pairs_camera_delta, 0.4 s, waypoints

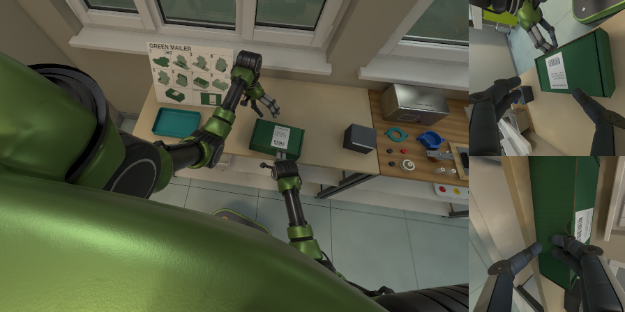R 212 7 931, 17 -47 87, 13 -86 -49, 13, tips 0 -16 145, 12 15 147, -12 14 146. L 145 -184 844, 58 68 45, -51 -13 85, 80, tips 0 49 145, 12 -48 147, -12 -48 147. Base. Camera 909, 0 -39 -92

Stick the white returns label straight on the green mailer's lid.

R: position x=+3 y=-9 z=+4 grip=+1 thumb thumb_x=+0 thumb_y=-1 thumb_z=+1 index index_x=+0 index_y=+0 index_z=+0 middle middle_x=+0 middle_y=+1 middle_z=+0 | L: position x=+0 y=+0 z=+0 grip=+1 thumb thumb_x=+0 thumb_y=+0 thumb_z=+0 index index_x=+0 index_y=+0 index_z=+0 middle middle_x=+0 middle_y=+0 middle_z=+0
